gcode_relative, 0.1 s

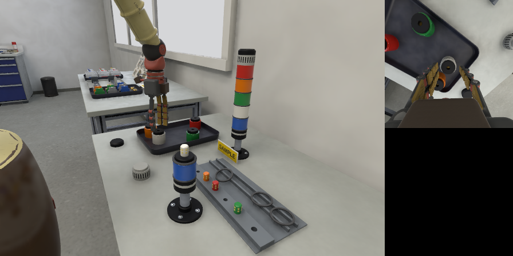R 630 66 87, -1 0 -100, -96 -29 1, 60. Camera 93 -549 405, 71 58 -39, 63 -77 1

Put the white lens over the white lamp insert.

G91 G1 X0.6 Y0.2 Z-5.1
